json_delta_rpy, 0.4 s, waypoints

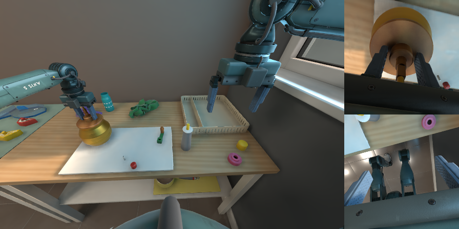R 381 -169 318, 0 0 -100, 0 -100 0, 110. L 548 389 157, 0 1 -100, 0 -100 -1, 47. Base. Camera 116 -1 493, 80 -1 -60, -1 -100 0

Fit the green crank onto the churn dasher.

{"right": {"position": {"x": -1.0, "y": 0.3, "z": 0.6}, "rotation": {"roll": -0.1, "pitch": -0.1, "yaw": 0.0}}, "left": {"position": {"x": 0.0, "y": 0.1, "z": 7.1}, "rotation": {"roll": -0.4, "pitch": -0.1, "yaw": -0.1}, "grip": 0.51}}
